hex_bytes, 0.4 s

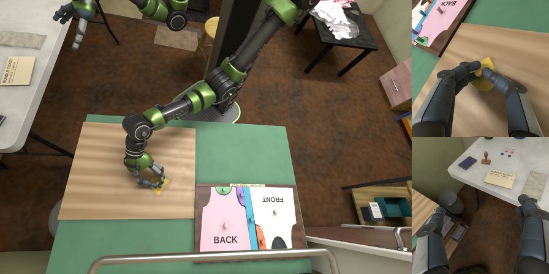R -419 554 609, -65 62 -44, -56 0 83, 126, tips 0 -75 146, 12 74 147, -12 74 147. L -71 735 107, 53 66 -53, -84 37 -38, 4, tips 0 11 145, 12 -7 146, -12 -11 147. Base. Camera 766, 14 91 38, 99 -15 0

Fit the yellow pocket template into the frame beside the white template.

8008008008008008000008008008008008008008008008009377217427DF81582CFFF8008208128007E98098007F2805800800800
